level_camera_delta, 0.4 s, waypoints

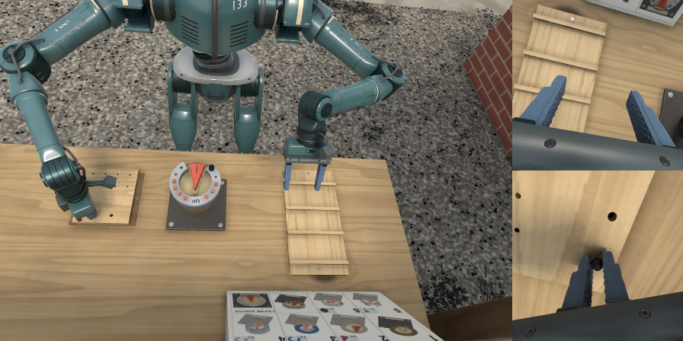R -360 872 359, -1 100 -1, 52 0 -85, 14. L 198 724 397, 1 86 -52, -100 -1 -4, 70. Base. Camera 913, 9 85 51, 99 -11 0

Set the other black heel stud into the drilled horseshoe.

R603397540500500500486 L500500500 B500500500
